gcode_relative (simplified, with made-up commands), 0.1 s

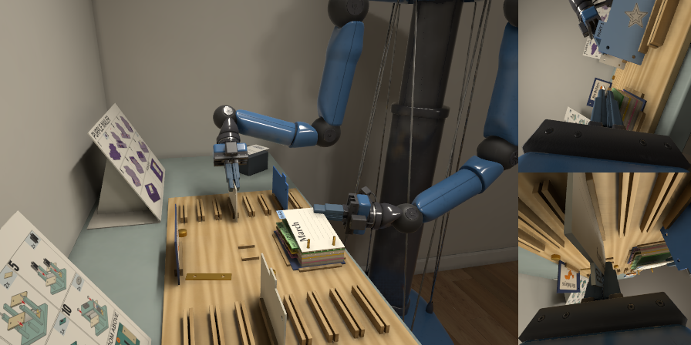R 414 -391 103, 54 47 -70, -66 75 0, 6. L 382 -157 72, 41 -91 4, -10 -9 -99, 2. Base. Camera 1171 103 489, -82 -45 -36, -49 87 1

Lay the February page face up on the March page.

T1 G91 G1 X0.0 Y0.0 Z0.0 A0.0 B0.0 C0.0 S0.0
T2 G91 G1 X0.0 Y0.0 Z0.0 A0.0 B0.0 C0.0 S16.3
